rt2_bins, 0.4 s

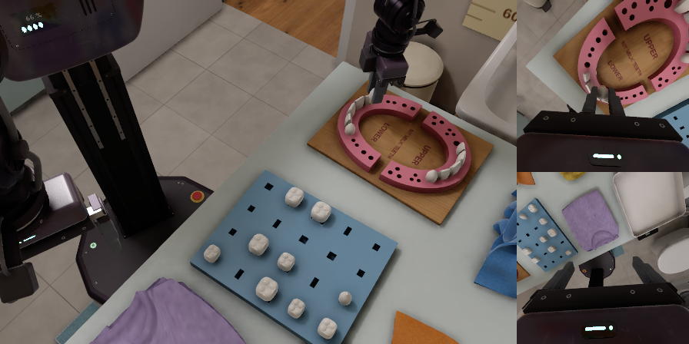R 486 -133 333, 1 1 -100, 1 -100 -1, 110. L 290 503 107, 0 0 -100, 95 -32 0, 20. Base. Camera 788 -42 831, -50 27 -82, 49 87 -1

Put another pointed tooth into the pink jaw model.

0 129 128 128 128 128 128 0 108 160 128 128 128 104 255 128 128 128
